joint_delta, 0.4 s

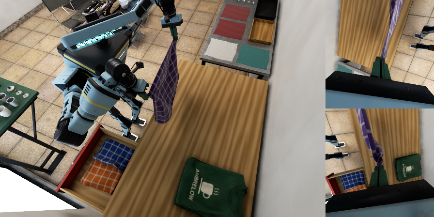R joints 136 50 -72 111 105 -100 -27, 450 -209 1222, 31 18 -93, 95 2 32, 2. L joints 164 54 -106 112 -63 85 147, 437 230 1228, 31 -16 -94, -95 -2 -31, 2. Torso joints 436. Base. Camera 723 -565 1852, -24 45 -86, 92 38 -5

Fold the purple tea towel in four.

R506543511562594466557498 L432534605559548588567502 T501
